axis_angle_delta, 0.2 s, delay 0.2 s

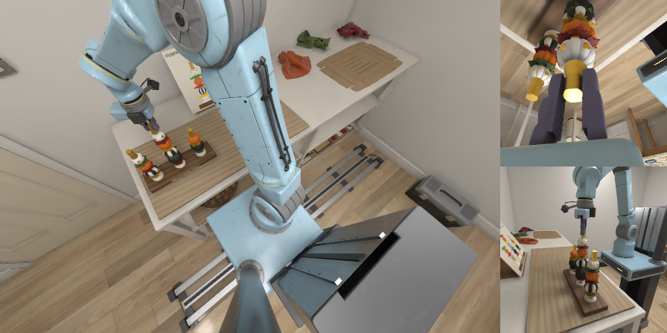R 464 187 284, 0 0 -100, -55 -83 0, 17. Camera -8 147 700, 37 -27 -89, -58 -81 0

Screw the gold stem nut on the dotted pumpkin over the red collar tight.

position: -0.4 0.6 0.0; rotation: 0.00 0.00 -1.00 46.5; gripper: 1.0
